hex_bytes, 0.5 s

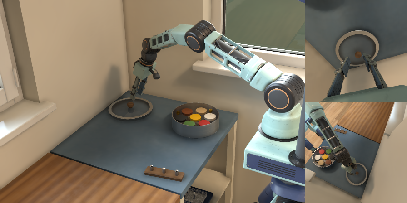R -118 891 1758, -30 93 20, -55 0 -84, 48. Base. Camera 990, -2 47 88, 100 5 0

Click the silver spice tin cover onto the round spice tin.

71385791582C79F871A6E800800800
